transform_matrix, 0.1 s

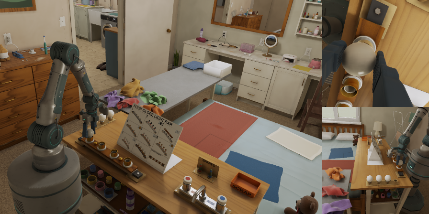R 397 117 901, 0 1 -100, 100 8 0, 53. Base. Camera -485 -1060 1863, 72 52 -46, 62 -78 7
matrix: -0.084 0.997 0.000 0.397 0.996 0.084 0.006 0.117 0.006 0.000 -1.000 0.901; gripper: 0.053
base: 0.000 0.000 0.000

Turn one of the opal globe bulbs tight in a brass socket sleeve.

matrix: 0.442 0.897 0.002 0.395 0.897 -0.442 0.005 0.103 0.005 -0.001 -1.000 0.900; gripper: 0.049
